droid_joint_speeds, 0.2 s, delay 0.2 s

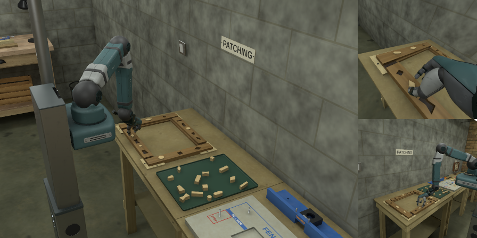R joints -45 64 120 -46 33, 373 356 53, -12 34 -93, 94 33 -1, 17, tips 15 25 124, 15 69 126, 6 44 74. Torso joints 862. Base. Camera -255 -1377 1073, 42 78 -46, 88 -47 0

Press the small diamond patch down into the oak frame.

[-0.01, 0.12, -0.04, -0.09, 0.01, 0.82, 0.000, 0.000, 0.000, 0.000, 0.000, 0.000, 0.000, 0.000, 0.000, 0.000, 0.000, 0.000, 0.00]
